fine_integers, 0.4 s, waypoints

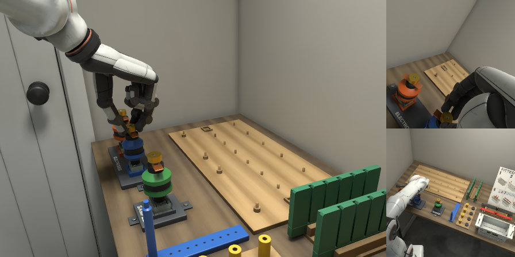R 512 -53 984, 4 7 -100, 100 -6 4, 14, tips 21 49 176, 34 86 178, 8 84 177, -14 61 80, -31 59 72. Camera 155 -610 1228, 65 66 -38, 69 -72 -5
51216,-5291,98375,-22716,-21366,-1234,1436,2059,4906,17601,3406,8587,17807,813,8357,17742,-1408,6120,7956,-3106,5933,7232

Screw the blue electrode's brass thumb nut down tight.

51156,-5115,98446,-25235,-18457,-1322,56,2457,6914,16898,3134,7305,17386,813,7457,17342,-1428,6161,7924,-3035,5893,7231
